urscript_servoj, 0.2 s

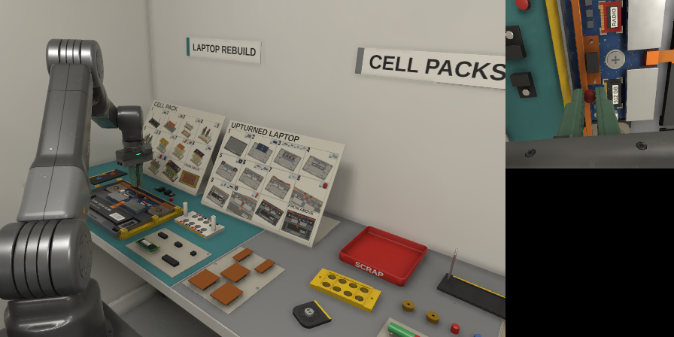R joints -51 58 56 0 66 -39, 520 465 58, 0 0 -100, -100 0 0, 12. Torso joints 445. Base. Camera -111 -556 553, 72 59 -35, 64 -77 3
servoj([-0.8897, 1.0167, 0.9702, 0.0015, 1.1522, -0.6843])
rq_move(228)
set_torso([0.445])
set_base([0.000, 0.000, 0.0000])

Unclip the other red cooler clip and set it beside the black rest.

servoj([-0.8731, 1.0928, 0.8113, 0.0015, 1.2345, -0.7006])
rq_move(255)
set_base([0.000, 0.000, 0.0001])
